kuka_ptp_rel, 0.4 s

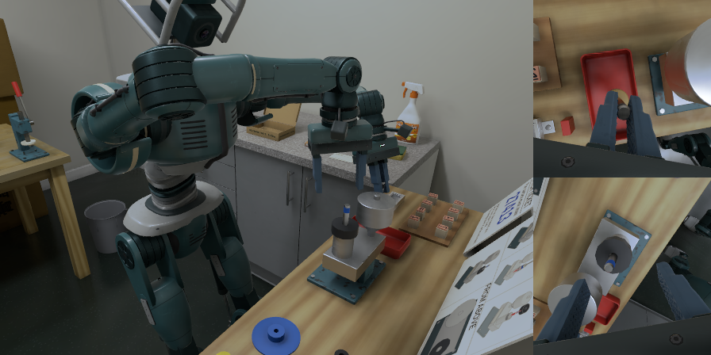R joints 117 10 -101 87 -69 84 123, 448 23 250, 9 1 -100, -75 -66 -8, 70. L joints 77 64 -72 121 -105 79 35, 459 235 158, 36 -14 -92, -36 -93 0, 11. Torso joints 442. Base. Camera 738 -570 573, -56 71 -43, 78 62 1

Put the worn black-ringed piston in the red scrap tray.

R: PTP_REL {A1 2.22, A2 6.63, A3 3.24, A4 12.20, A5 -4.83, A6 -2.39, A7 -13.77}
R: GRIP(72.6)
L: GRIP(0.4)
